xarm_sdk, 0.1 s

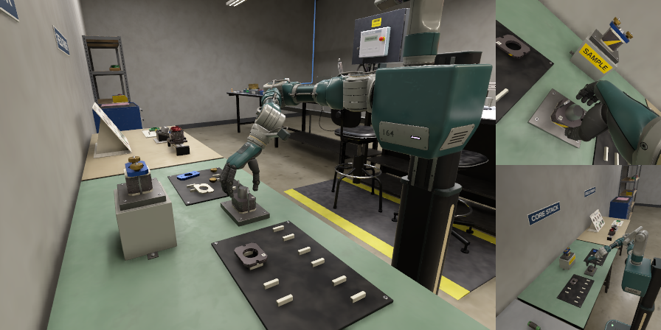R 450 -227 69, 1 1 -100, 100 -1 1, 65, tips 15 7 125, 21 87 126, 4 87 126, -13 87 122, -28 84 110. Base. Camera 780 460 390, -43 -85 -31, -89 46 -3
arm.set_servo_cartesian([450.5, -226.9, 68.8, 179.7, -0.6, 89.4])
arm.set_gripper_position(575)
arm.move_thumb(15.5, 6.8, 124.7)
arm.move_index(21.1, 86.6, 125.8)
arm.move_middle(3.9, 87.0, 125.7)
arm.move_ring(-12.6, 86.7, 122.0)
arm.move_little(-28.1, 84.5, 109.7)
base.move(0.0, 0.0, 0.0)

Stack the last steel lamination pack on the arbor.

arm.set_servo_cartesian([452.9, -219.4, 117.2, 178.7, -1.0, 89.4])
arm.set_gripper_position(714)
arm.move_thumb(15.5, -1.3, 124.6)
arm.move_index(21.1, 94.3, 125.8)
arm.move_middle(3.9, 94.5, 125.6)
arm.move_ring(-12.6, 95.2, 121.9)
arm.move_little(-27.9, 95.0, 106.6)
base.move(0.0, 0.1, 0.0)
